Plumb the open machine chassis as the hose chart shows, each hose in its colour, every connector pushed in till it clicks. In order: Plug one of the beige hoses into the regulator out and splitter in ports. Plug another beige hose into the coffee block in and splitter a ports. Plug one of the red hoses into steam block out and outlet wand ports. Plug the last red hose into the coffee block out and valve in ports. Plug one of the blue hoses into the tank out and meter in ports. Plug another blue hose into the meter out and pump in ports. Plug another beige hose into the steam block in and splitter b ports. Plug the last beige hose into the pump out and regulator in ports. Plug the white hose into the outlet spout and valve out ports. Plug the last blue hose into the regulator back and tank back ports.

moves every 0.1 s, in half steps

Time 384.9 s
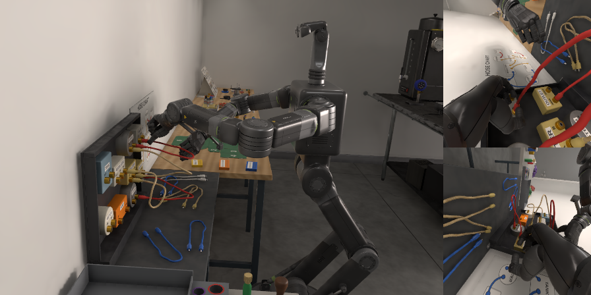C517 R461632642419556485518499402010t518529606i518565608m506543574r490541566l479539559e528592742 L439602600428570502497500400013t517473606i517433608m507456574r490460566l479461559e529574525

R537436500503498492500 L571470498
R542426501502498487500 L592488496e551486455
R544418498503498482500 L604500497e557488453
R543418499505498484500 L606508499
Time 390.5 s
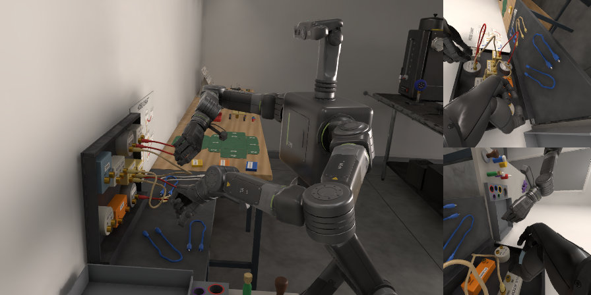C517 R468603545431569480528500404010t518529606i518565608m506543574r490541566l479539559e495569655 L474634503443581487522500402009t517470607i518436608m506457574r490460566l479461560e557584429

R503498540500520500500 L490590540504504481500t500501500e451532533
R503498540500518500500 L490588540505502484500e457538535
R501498538500514500500 L491586536502502487500e465542534
R503498532500508500500 L493570527e474534528
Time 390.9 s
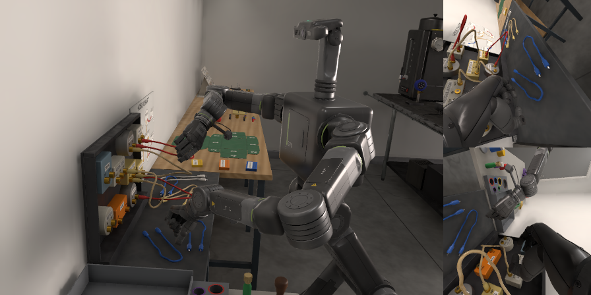C517 R469603553429570488516500401010t518529606i518565608m506543574r490541566l479539559e499570660 L472653511453588490519500402010t517471607i518436608m506457574r490460566l478461560e547592436

R503498527 L497554518501500498500
R504498515 L501528508
hold
L501498498
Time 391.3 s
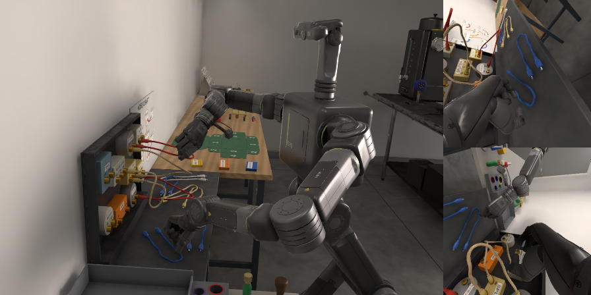C517 R469603557429570489515500401010t518529606i518565608m506543574r490541566l479539559e501570663 L471661514454588491519500402010t517471607i518436608m506457574r490460566l478461560e546596438

L501498498500500500500
hold
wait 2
L501496498
hold
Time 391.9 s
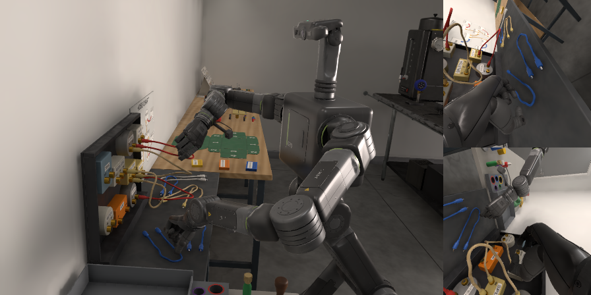C517 R469603557429570489515500401010t518529606i518565608m506543574r490541566l479539559e501570663 L471661514454588491519500402010t517471607i518436608m506457574r490460566l478461560e546596438

R501498498
hold
hold
R503498500
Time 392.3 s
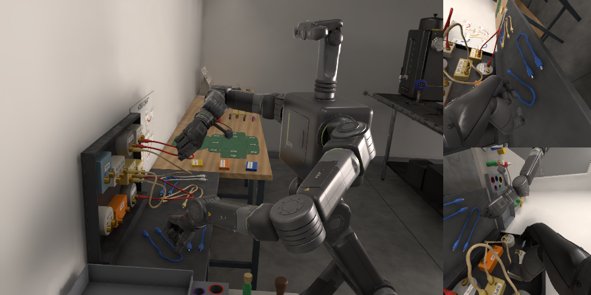C517 R468603557429570489515500401010t518529606i518565608m506543574r490541566l479539559e501570663 L471661513454588491519500402010t517471607i518436608m506457574r490460566l478461560e546596438

L501512496500502500500
L500534490500508500500
L500546490500512500500
L502544494500512500500
